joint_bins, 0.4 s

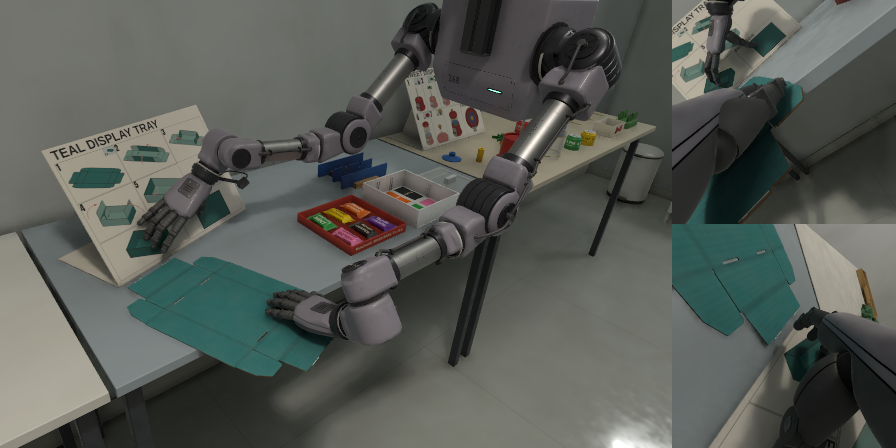R joints 41 -3 54 0 -55 -42, 720 -253 800, 18 -35 -92, 82 57 -5, 96, tips 8 -37 106, 29 132 105, 5 133 105, -18 129 105, -45 125 82. L joints 39 3 46 57 -79 -91, 598 124 716, 8 -30 -95, -17 94 -31, 30, tips 56 -104 74, 30 -143 97, 5 -154 101, -20 -144 97, -44 -122 85. Torso joints 408. Base. Camera 997 719 1378, -52 -70 -49, -82 57 6

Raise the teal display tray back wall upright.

130 129 125 128 130 128 255 132 127 129 128 128 128 128 128 128 128 130 127 128 128 128 111 134 179 140 114 150 13 128 128 128 128 130 129 128 128 128 128 128 129 128 128 128 128 128 128 128
